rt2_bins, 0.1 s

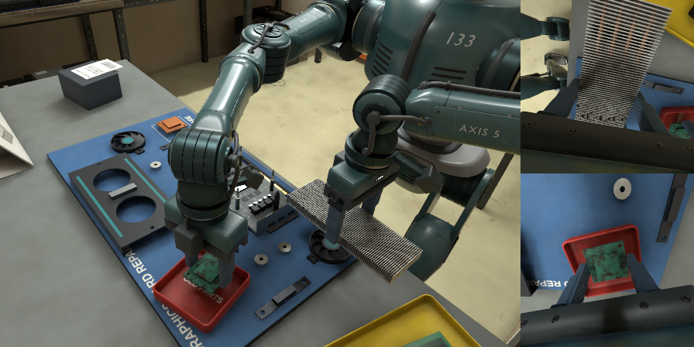R 613 -18 60, 0 1 -100, -20 98 1, 55. L 414 92 106, 0 0 -100, 100 -7 0, 75. Base. Camera 833 283 544, -57 -53 -63, -71 70 5

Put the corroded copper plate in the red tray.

0 128 128 128 128 128 128 150 128 128 128 128 128 128 103 128 128 128
